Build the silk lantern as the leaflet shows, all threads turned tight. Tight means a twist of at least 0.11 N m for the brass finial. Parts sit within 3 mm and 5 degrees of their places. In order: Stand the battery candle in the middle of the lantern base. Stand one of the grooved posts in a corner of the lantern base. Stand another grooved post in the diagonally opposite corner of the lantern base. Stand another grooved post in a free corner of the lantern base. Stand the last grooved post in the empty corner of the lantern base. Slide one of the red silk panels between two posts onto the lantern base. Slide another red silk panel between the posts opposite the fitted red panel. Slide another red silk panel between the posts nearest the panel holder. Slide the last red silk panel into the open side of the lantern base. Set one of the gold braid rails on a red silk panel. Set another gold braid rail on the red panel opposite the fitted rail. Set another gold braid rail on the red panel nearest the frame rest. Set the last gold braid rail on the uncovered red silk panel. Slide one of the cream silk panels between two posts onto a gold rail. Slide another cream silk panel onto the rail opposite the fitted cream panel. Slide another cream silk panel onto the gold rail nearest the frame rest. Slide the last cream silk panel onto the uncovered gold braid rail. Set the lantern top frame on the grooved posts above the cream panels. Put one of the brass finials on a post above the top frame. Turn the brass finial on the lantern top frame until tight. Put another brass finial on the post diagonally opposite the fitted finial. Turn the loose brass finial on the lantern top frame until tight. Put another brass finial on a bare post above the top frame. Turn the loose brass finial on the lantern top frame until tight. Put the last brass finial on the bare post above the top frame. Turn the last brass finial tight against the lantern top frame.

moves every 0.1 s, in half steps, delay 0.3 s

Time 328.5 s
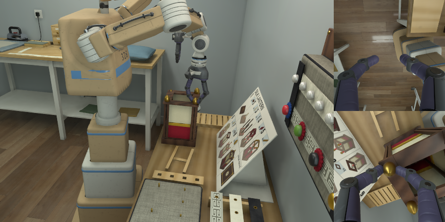C526 R531610510499600500437500578018t500483646i500517646e503522468 L515595616500600501486501401037t500527646i500474646e478508654

R497496500500618500500e500500503
R497496500500618500500e500500503
R497496500500616500500
R498496499500618500500e500500503
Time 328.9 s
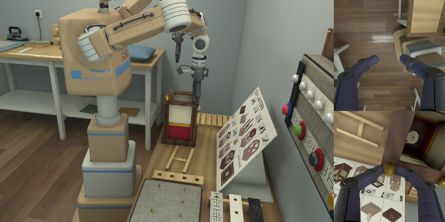C526 R531610510499600500515500599018t500483646i500517646e503522467 L515595616500600501486501401037t500527646i500474646e478508654

R498496499500618500500t500508497i500488496
R498496499500616500500t500501500i500500501
R498496499500592500500t500498500i500502500
R498496499500550500500t500496500i500504500
